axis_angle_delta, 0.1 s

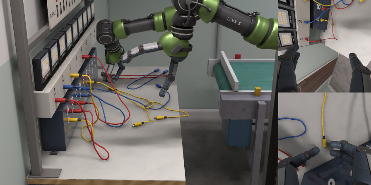R 548 -291 42, 9 0 -100, 47 88 4, 23, tips 0 -20 130, 12 20 131, -12 19 131. L 389 252 260, 71 7 -70, -70 -7 -71, 126, tips 0 75 145, 12 -74 147, -12 -74 147. Base. Camera 336 1356 645, 6 -93 -37, -100 -6 -2

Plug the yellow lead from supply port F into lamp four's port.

right position: 0.0 0.0 -0.3; rotation: 0.08 0.37 0.93 0.2; gripper: 2.3; thumb: 0.0 -0.1 0.0; index: 0.0 0.1 -0.1; middle: 0.0 0.0 0.0
left position: 0.0 0.0 0.0; index: 0.0 0.0 0.0; middle: 0.0 0.0 0.0
base: 0.0 0.0 0.0
